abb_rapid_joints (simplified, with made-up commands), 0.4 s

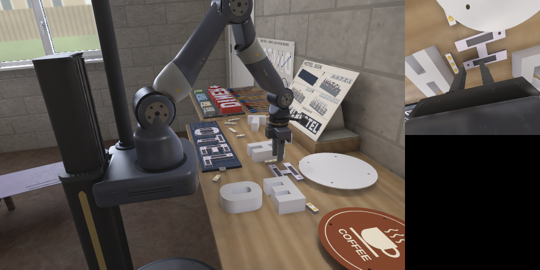R joints -11 50 94 1 36 11, 483 87 65, 0 0 -100, 1 -100 0, 34. Torso joints 565. Base. Camera 114 -775 540, 10 92 -38, 99 -14 -7
MoveAbsJ [-11.4,49.8,94.3,0.5,36.0,10.7], v10, fine, tool0;
g_MoveTo 33.9;
Set_torso [565.2];
Set_base [0.0,0.0,0.0];

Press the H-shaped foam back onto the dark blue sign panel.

MoveAbsJ [-7.0,53.7,91.2,0.0,35.1,6.8], v150, fine, tool0;
Set_base [0.1,-0.1,0.0];
